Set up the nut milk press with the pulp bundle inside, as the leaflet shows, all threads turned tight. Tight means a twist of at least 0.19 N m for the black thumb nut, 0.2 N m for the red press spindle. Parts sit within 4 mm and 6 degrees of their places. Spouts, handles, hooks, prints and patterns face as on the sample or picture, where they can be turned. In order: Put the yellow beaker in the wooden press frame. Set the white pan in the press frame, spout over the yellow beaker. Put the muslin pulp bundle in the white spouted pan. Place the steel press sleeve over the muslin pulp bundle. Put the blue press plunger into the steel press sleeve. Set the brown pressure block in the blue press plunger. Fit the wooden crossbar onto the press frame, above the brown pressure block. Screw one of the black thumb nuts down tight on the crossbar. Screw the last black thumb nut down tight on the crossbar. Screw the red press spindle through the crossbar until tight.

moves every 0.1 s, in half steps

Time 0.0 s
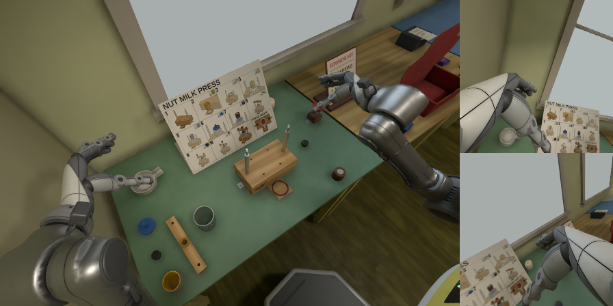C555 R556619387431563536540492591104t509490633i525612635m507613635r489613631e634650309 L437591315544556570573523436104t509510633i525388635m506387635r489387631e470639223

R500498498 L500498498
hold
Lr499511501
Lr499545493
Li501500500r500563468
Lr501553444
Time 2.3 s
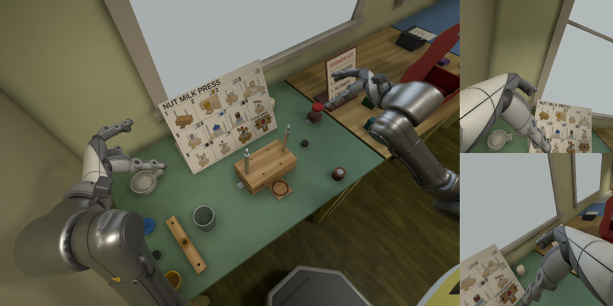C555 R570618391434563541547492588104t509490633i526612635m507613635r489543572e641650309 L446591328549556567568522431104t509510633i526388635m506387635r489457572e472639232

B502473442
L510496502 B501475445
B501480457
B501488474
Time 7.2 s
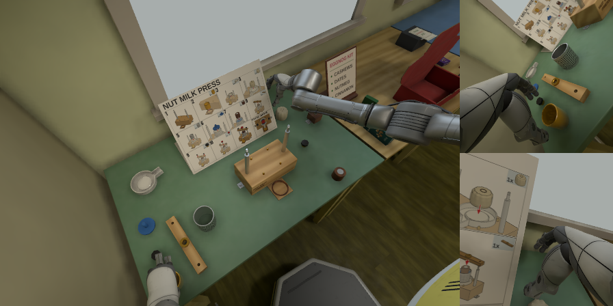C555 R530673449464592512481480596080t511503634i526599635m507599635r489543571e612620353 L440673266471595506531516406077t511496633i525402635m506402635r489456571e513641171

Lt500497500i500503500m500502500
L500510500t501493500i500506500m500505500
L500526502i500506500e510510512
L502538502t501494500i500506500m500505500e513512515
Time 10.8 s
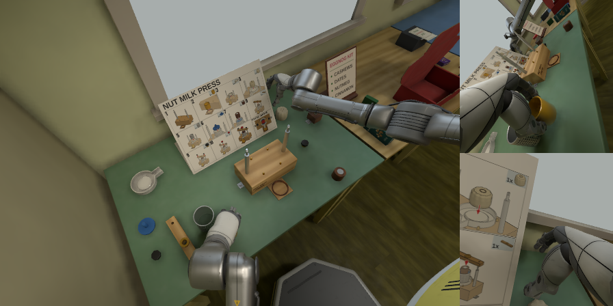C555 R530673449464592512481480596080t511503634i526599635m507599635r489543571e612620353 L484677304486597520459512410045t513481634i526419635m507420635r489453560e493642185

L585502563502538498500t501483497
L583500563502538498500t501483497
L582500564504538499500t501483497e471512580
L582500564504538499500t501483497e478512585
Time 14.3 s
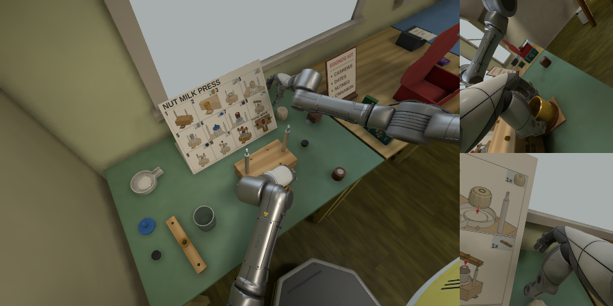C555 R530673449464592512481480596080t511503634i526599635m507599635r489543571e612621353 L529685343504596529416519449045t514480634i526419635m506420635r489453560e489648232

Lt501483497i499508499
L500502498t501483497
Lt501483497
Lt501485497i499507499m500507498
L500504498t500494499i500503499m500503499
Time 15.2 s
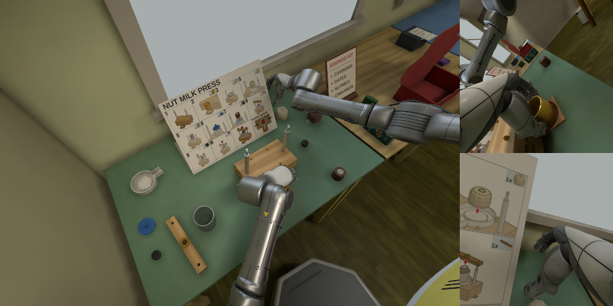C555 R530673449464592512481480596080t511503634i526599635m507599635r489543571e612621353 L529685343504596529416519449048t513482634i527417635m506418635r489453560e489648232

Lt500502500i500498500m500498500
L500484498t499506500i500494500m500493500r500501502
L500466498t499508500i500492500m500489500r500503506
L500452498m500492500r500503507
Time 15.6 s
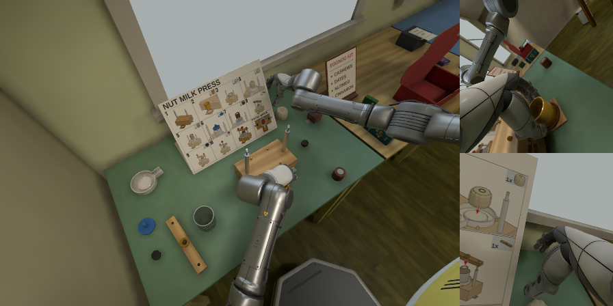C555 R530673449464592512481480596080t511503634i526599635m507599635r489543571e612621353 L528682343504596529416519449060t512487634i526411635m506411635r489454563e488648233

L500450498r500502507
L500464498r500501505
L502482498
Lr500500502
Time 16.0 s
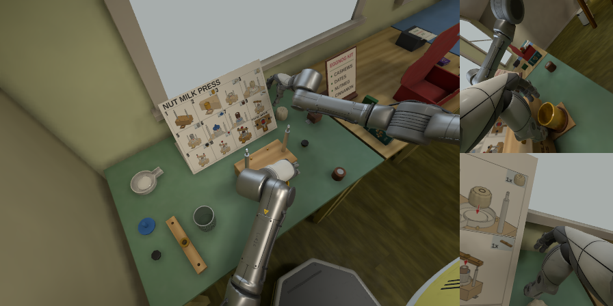C555 R530673449464592512481480596080t511503634i526599635m507599635r489543571e612621353 L528675343504596529416519449066t512490634i526408635m506408635r489457570e486647234

Li499500500
hold
hold
R513496486500506500500 L478496495500490498500t500502500i500497500m500498500e506504491
R526494473500512500500 L457492491498478498500t499506500i500494500m500494500
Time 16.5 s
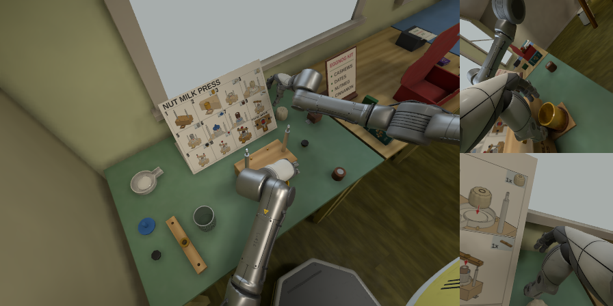C555 R531673448464592513483480596080t511503634i526599635m507599635r489543571e613622352 L527675343503596529418519447067t512491634i525407635m506407635r489457571e487647233

R541492460500520498500 L446484476497468497500t499509500i500491500m500491500
R549490453500524498500e545540471 L445474462497464497500t498510500i500490500m500490500
R550492449500524500500 L445468452499460496500t498510500i500490500m500489500
R544494454500522500500 L445466452499460496500t498510500i500490500m500489500
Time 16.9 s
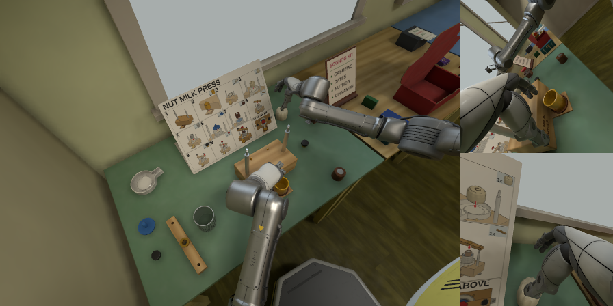C555 R540671439467593518498480598080t511503634i526599635m507599635r489543571e624631345 L515670336499596528435520427091t510503634i525395635m506395635r489457571e490649222

R527508469500516500500 L442470457498460498500t499507499e530510453
R510524484500508500500 L435474468498460498500i500497500e530510465
R503524495 L429482479498460498500t500502500i500499500e527508479
R500510498 L424486490498460498500
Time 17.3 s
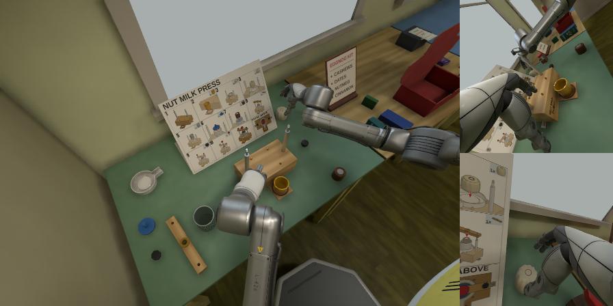C555 R544675435468592521506480598080t511503634i526599635m507599635r489543571e625635341 L501665329494596526459521412104t509510633i526388635m506388635r489457571e495651213

R500500498 L423492498500460498500
L424494502500460500500
L423498508500460500500
L424500512502460498500
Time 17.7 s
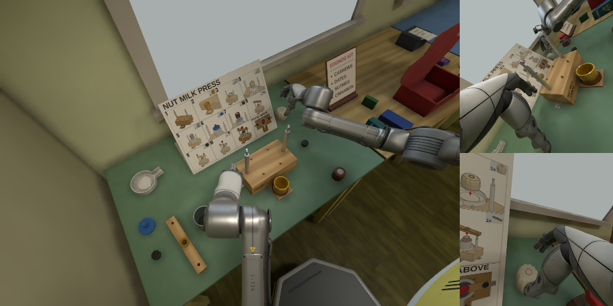C555 R544675435468593521505480598080t511503634i526599635m507599635r489543571e625635341 L484664329489597523486522403104t509510633i525389635m506388635r489457571e500652214

L423502516502460498500
L424502519504460501500
L424502521504460501500
L424504521504460501500
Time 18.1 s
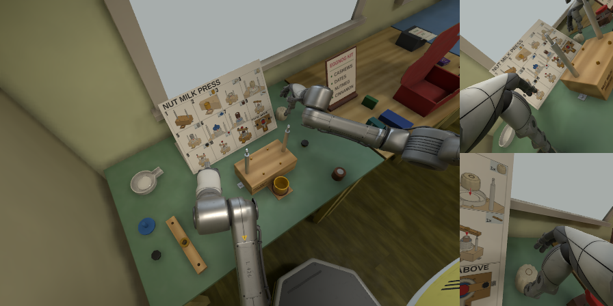C555 R544675435468593521505480598080t511503634i526599635m507599635r489543571e625635341 L468665333484596522514524404104t509510633i525389635m506388635r489457571e504654222

L419506524504464501500
L415508527503472503500
L406508531502484502500
L395508533
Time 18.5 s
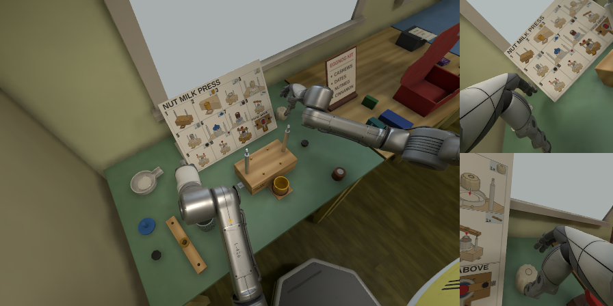C555 R544675435468593521505480598080t511503634i526599635m507599635r489543571e625635341 L449667338480596520533525409104t509510633i525389635m506388635r489457571e502653231

L391508534
R500498498 L391508534
L391508534
L391508534
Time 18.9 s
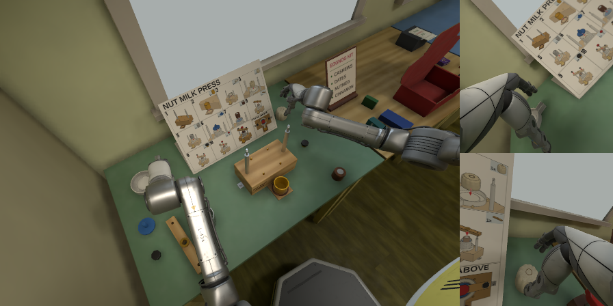C555 R544675435468593521505480598080t511503634i526599635m507599635r489543571e625635341 L426669346480596519534525409104t509510633i525389635m506388635r489457571e487646240

L391510532
L393512531
L402514526
L418516521
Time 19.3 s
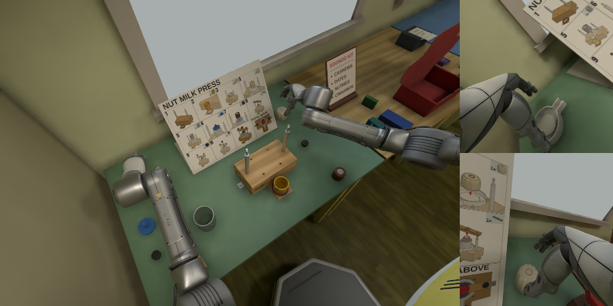C555 R543675435468593521505480598080t511503634i526599635m507599635r489543571e625635341 L403673352480596519534525409104t509510633i525389635m506388635r489457571e473636249

L444522513
L470526506
L489520502
L500508500
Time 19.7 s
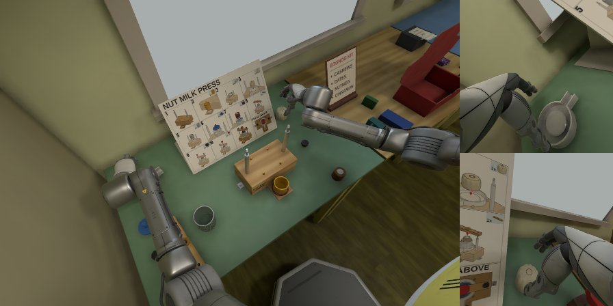C555 R543675435468593521505480598080t511503634i526599635m507599635r489543571e625635341 L395678354480596520534526409104t509510633i525389635m506388635r489457571e469631255

hold
hold
hold
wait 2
L504496501
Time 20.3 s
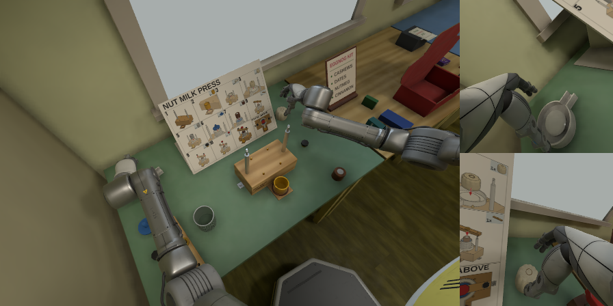C555 R544675435468593521505480598080t511503634i526599635m507599635r489543571e625635341 L395678354480596520534526409104t509510633i525389635m506388635r489457571e470631255

hold
hold
hold
L502504502491500492500
L501512504483502482500
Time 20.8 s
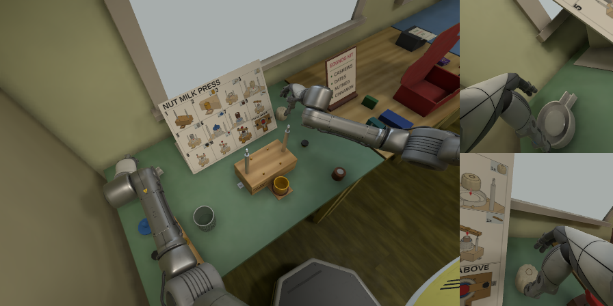C555 R544675435468593521505480598080t511503634i526599635m507599635r489543571e625635341 L395679354482597518534523409104t509510633i525389635m506388635r489457571e469630256

L499514506480502479500
L499516504478502479500
L501520504481502482500
L502520500486502487500
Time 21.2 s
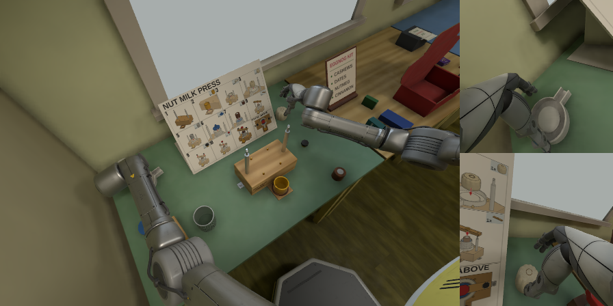C555 R543675435468593521505480598080t511503634i526599635m507599635r489543571e625635341 L395684355497600504535505406104t509510633i525389635m506388635r489457571e464619268

L505524497
L505522497497500497500
L505516497
L505504497
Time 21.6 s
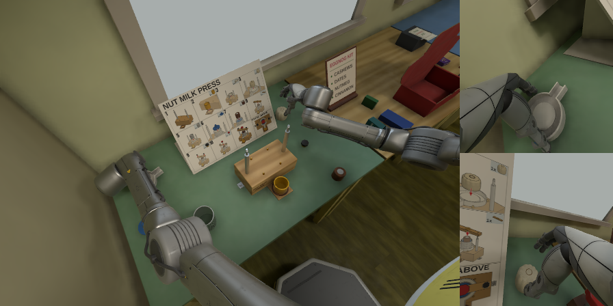C555 R544675435468593521505480598080t511503634i526599635m507599635r489543571e625635341 L395689355500600500534500406104t509510633i525389635m506388635r489457571e464612275

hold
hold
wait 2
L507496497t501494501i500502500m500503500
Lt501493501i500503500m500505500
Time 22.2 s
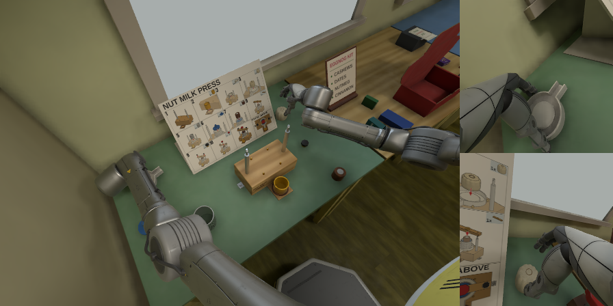C555 R544675435468593521505480598080t511503634i526599635m507599635r489543571e625635341 L395690355500600500534500406104t509509633i525390636m506388635r489457571e464612276

Lt500498501i500502500
Li500495498m500505500
Lm500505500
Lm500505500
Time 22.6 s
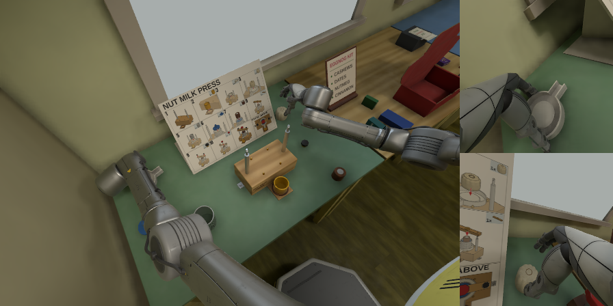C555 R544675435468593521505480598080t511503634i526599635m507599635r489543571e625635341 L395690355500600500534500406098t509509633i525393636m506395635r489457571e464612276

Lm500505500
Lm500505500
Lt500495501i501497499m500502500
Lt500486503i500501500m500505500r500500497
Lt500478503i500505501m500508499
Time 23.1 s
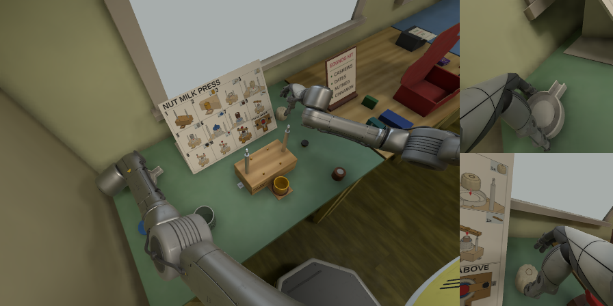C555 R544675435468593521505480598080t511503634i526599635m507599635r489543571e625635341 L395690355500600500534500406094t509506634i525394637m506398635r489457570e464612276

Lt500478503i500505501m500510500r500500497
Lt500479502i500505501r500500497
Lt500480502m500511499r500500497
Lt500480502r500500497
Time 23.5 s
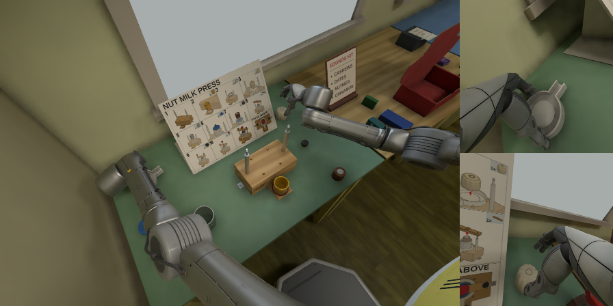C555 R544675435468593521505480598080t511503634i526599635m507599635r489543571e625635341 L395690355500600500534500406093t509505634i525394637m506398635r489456566e464612276

Lt500480502r500499497
Lt500479503m500510500r500499497
Lt500479503r500499497
L507492495t499479503
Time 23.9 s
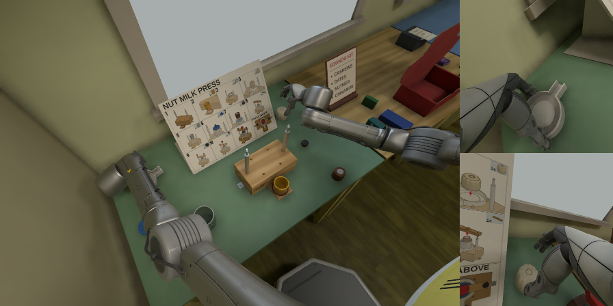C555 R544675435468593521505480598080t511503634i526599635m507599635r489543571e625635341 L395690355500600500534500406093t509506634i525395637m506398635r489455562e464612276

L509476496500502500500t499479503r500499498
L514456493502506500500t499479502
L539446480502518500500t499479503r500498499
L567446465500530500500t499479502
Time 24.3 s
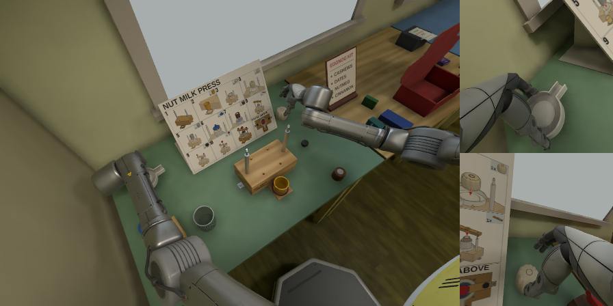C555 R543675435468593521505480598080t511503634i526599635m507599635r489543571e625635341 L400682353500600500526500403093t509506634i526395637m506398635r489454560e464619266

L584450459500536500500t499479503
L595456459500538498500t499479503
L600466462500538498500t499479503e512534443
L600470464498540498500t499479503e512528452
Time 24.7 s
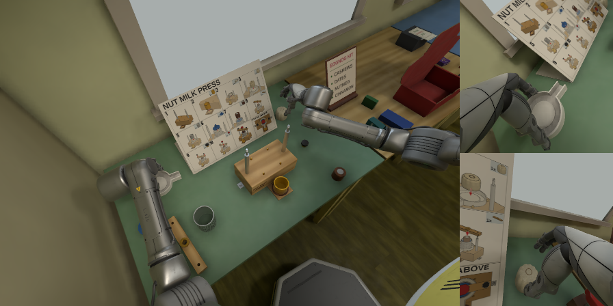C555 R544675435468593521505480598080t511503634i526599635m507599635r489543571e625635341 L419674345499600501499501400093t509506634i526395637m506398635r489453560e466630249

L602472464498540498500t499479503
L604474465498540498500t499479503
L603476467500540498500t499479503
L605480469501540496500t499479503
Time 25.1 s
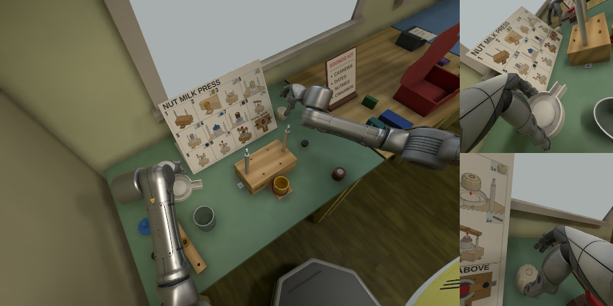C555 R543675435468593521505480598080t511503634i526599635m507599635r489543571e625635341 L440669337498600501471500404093t509506634i526395637m506398635r489453560e468635238

L606482473499540496500t499479503
L607482478498540498500t499479503
L608482480498538498500t499479503
L610484484498540498500t499479503
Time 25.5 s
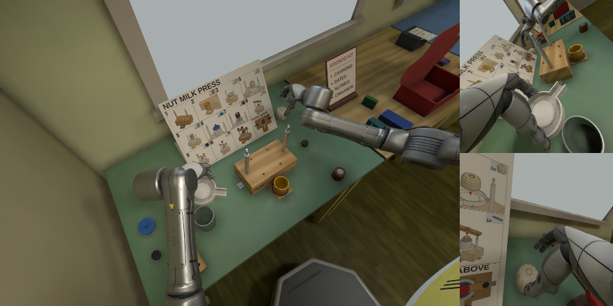C555 R544675435468593521505480598080t511503634i526599635m507599635r489543571e625635341 L462666333499600500446500416093t509506634i526395637m506398635r489453560e470637232

L609484488498540498500t499479502e512508511
L610484493498540498500t499479502
L611486499498538498500t499479502
L611486505500540498500t499479503
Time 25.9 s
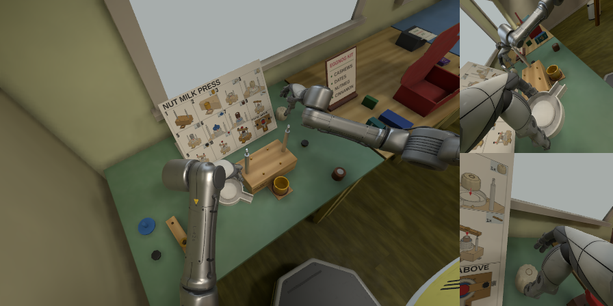C555 R544675435468593521505480598080t511503634i526599635m507599635r489543571e625635341 L485663332499600500425499434093t509506634i526395637m506398635r489453560e472638234

L610486511500540498500t499480503
L610484519500540498500t499479503e520502561
L606484529498538498500t499479503e523498574
L602484538498538498500t499479502e523492585
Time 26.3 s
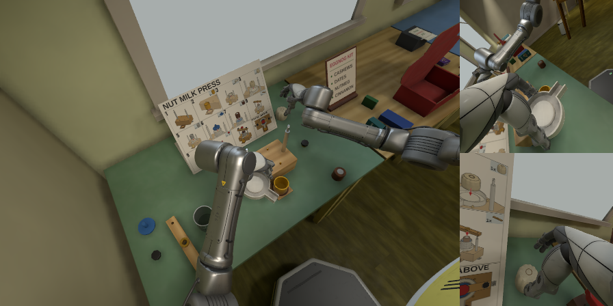C555 R544675435468593521505480598080t511503634i526599635m507599635r489543571e625635341 L507661336500600500409500458093t509506634i526395637m506398635r489453560e476639245

L596482549500538498500t499479502e523484595
L586482559500538498500t499480502e527478602
L564490573500530498500t499480503i499504501
L538502582500520500500t499480503
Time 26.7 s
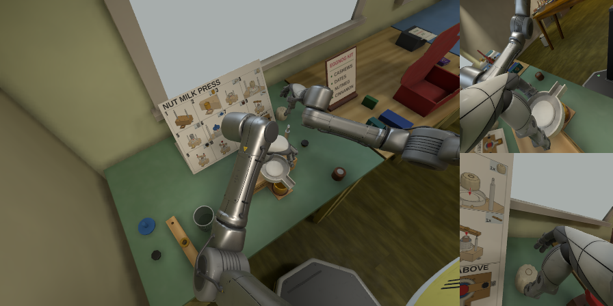C555 R544675435468593521505480598080t511503634i526599635m507599635r489543571e625635341 L523659350500600499402500482093t509506634i525395637m506398635r489453560e481635265

L503520572502510500500t499479503
L475534558t499480502
L467534540502500498500t499480502
L471526529t498480502
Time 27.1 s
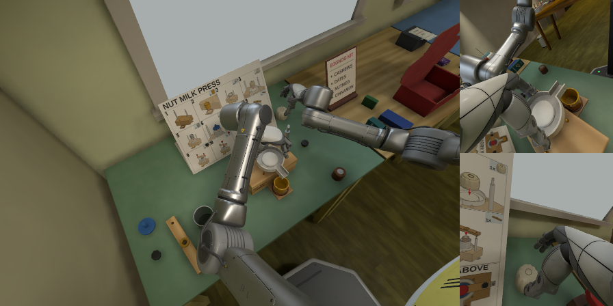C555 R544675436468593521505480598080t511503634i526599635m507599635r489543571e625635341 L519666362501600499401501485093t509505634i525394637m506398635r489453560e484629277

L482514517t498480502
L492504507t498480502m501511500
Lt498480502
Lt498480502
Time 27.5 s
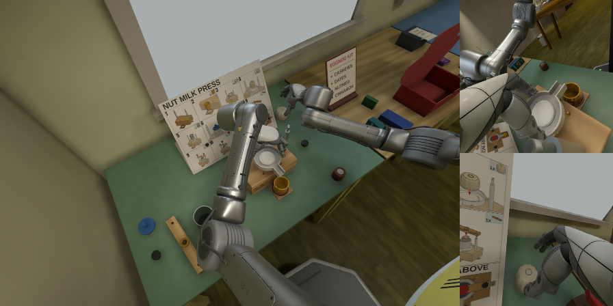C555 R544675435468593521505480598080t511503634i526599635m507599635r489543571e625635341 L518667364501600500401501485093t509505634i525394637m507398636r489453560e484628278

Lt498481502
L500498498t498481502
Lt498481502
L500498500498500500500t498481502
L500498500496500499500t498481502
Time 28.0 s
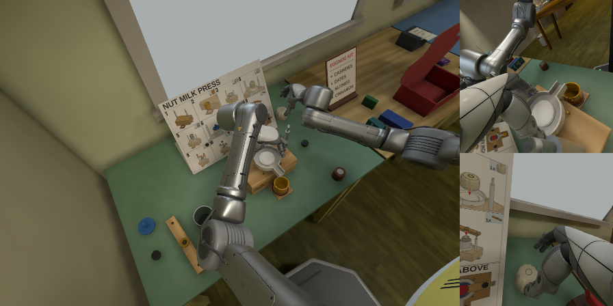C555 R544675435468593521505480598080t511503634i526599635m507599635r489543571e625635341 L517667364501600499401501485093t509505634i525394637m507398636r489453560e484628278

L500500500t498481502
L500506498t498481502
L500508498t498481502
L501510496t498481502i500505501
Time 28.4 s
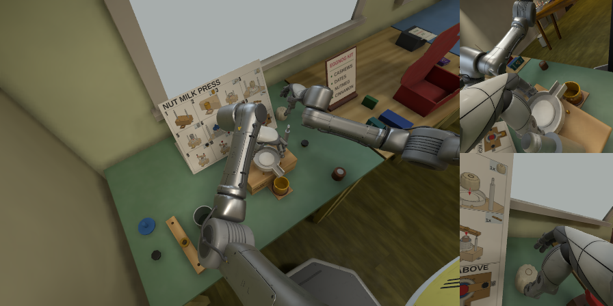C555 R544675435468593521505480598080t511503634i526599635m507599635r489543571e625635341 L517669365501600498401501485093t509505634i525394637m507398636r489453560e485628279

L501508496t498481502m500511499
L500508498t498481502
L500508498t498480503i499504501
L500508498t498480503
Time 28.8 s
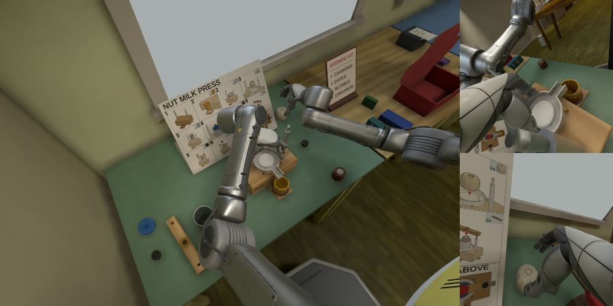C555 R544675435468593521505480598080t511503634i526599635m507599635r489543571e625635341 L517672364501600498401501485093t509506634i526395637m507399635r489453560e485628279

Lt498479503
Lt499479503
Lt499480502
Lt499480502
R499504496t501504500i500496500m500497500 Lt499489502i500502501m500506500
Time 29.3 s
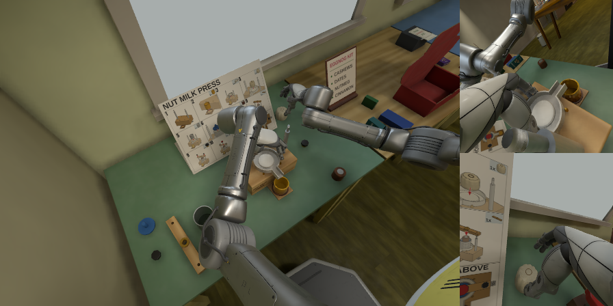C555 R544675435468593521505480598080t511503634i526599635m507599635r489543571e625635341 L517672365501600498401500485093t509506634i526395637m507398635r489453560e485628279

R493514492t501506500i500494500m500495500 L503502497t500499500i500501500m500501500
R492524490m500495500 L501502496t500501500i500501500m500499500
R495532493t501505500i500494500m500495500
R499536496500502500500t501505500i500494500m500495500 L497500495t500499500m500499500
